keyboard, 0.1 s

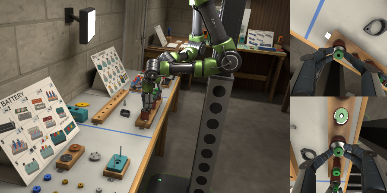R 83 542 1406, 2 100 0, 100 -2 -6, 24, tips 0 -21 144, 12 20 146, -12 19 146. L 46 541 1250, 1 100 -1, -29 2 96, 25, tips 0 22 145, 12 -20 146, -12 -20 146. Base. Camera 648, 3 36 93, 100 -8 0

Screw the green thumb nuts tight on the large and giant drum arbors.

R> s1 q6 thumb 0 -2 0 index 0 -4 0 middle 0 -4 0 L> a1 q6 x4 thumb 0 -4 -1 index 0 4 0 middle 0 5 0
